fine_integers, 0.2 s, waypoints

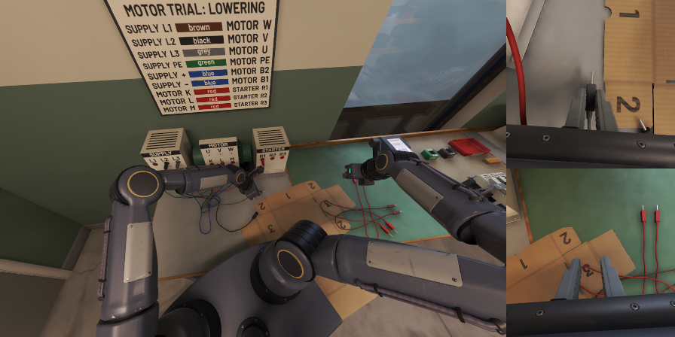R 169 -564 215, 38 -26 -89, -56 -83 0, 24. L 377 -280 39, -9 -46 -88, -98 19 0, 11. Base. Head -31 52. Camera 36 -42 748, 53 -32 -78, -52 -85 0
16850,-56442,21525,27923,-8498,6878,2423,37739,-27953,3885,17412,-21060,4360,1122,0,0,0,-5495,8991

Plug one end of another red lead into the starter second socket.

16808,-56443,21526,27920,-8498,6886,2422,37418,-27243,7406,18675,-20138,4656,19,10,-12,-2,-5491,8990
